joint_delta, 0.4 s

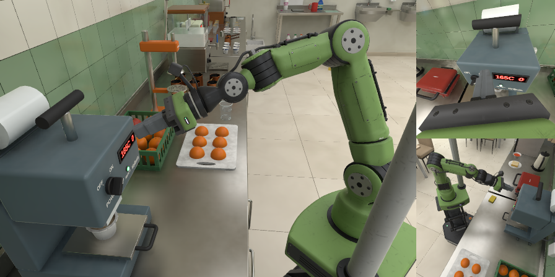R joints 8 25 69 105 6 -3 156, 373 423 427, 43 83 -37, 89 -45 2, 0. Torso joints 300. Camera -134 627 733, 67 -52 -53, -62 -78 -2

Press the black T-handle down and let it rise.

R346556447262591573469500
